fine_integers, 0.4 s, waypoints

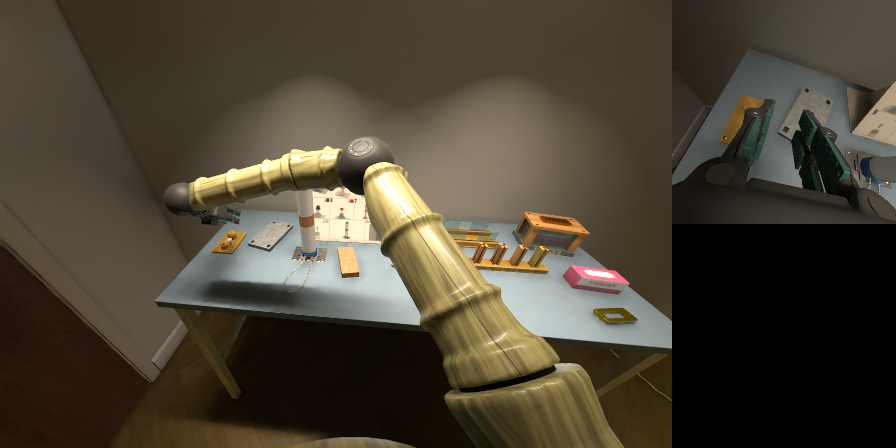R 890 230 177, 71 -20 -68, -27 -96 -1, 34. Head -11 34. Camera 137 -17 610, 81 -16 -56, -19 -98 0
89048,22984,17704,27587,-3900,12067,3425,-1914,5920

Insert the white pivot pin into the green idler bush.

92772,27474,10931,27207,-4542,12249,3427,-1911,5922
